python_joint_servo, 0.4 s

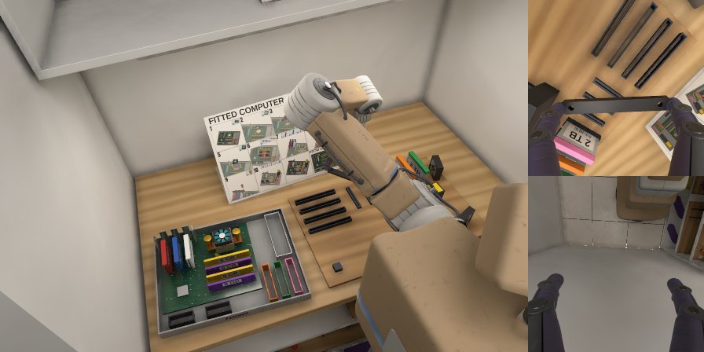R joints 153 3 -146 69 -85 72 35, 404 -243 380, 0 0 -100, 0 100 0, 126, tips 0 -74 146, 0 74 147. L joints 44 138 -70 121 -59 20 34, 65 601 139, 1 0 -100, -63 77 0, 126, tips 0 71 147, 0 -71 147. Torso joints 479. Base. Camera -347 -100 1006, 15 67 -73, 95 -30 -9
right.servo_j([2.663, 0.060, -2.546, 1.199, -1.481, 1.252, 0.609])
right.gripper.move(0.126)
right.move_thumb(0.000, -0.074, 0.146)
right.move_index(0.000, 0.074, 0.147)
left.servo_j([0.766, 2.407, -1.215, 2.104, -1.029, 0.358, 0.600])
left.gripper.move(0.126)
left.move_thumb(0.000, 0.071, 0.147)
left.move_index(0.000, -0.071, 0.147)
torso.move(0.479)
base.move(0.000, 0.000, 0.000)

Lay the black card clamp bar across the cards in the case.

right.servo_j([2.662, 0.059, -2.546, 1.198, -1.481, 1.251, 0.610])
left.servo_j([0.836, 2.527, -1.483, 1.886, -0.994, 0.437, 0.413])
left.gripper.move(0.111)
left.move_thumb(0.000, 0.048, 0.151)
left.move_index(0.000, -0.035, 0.152)
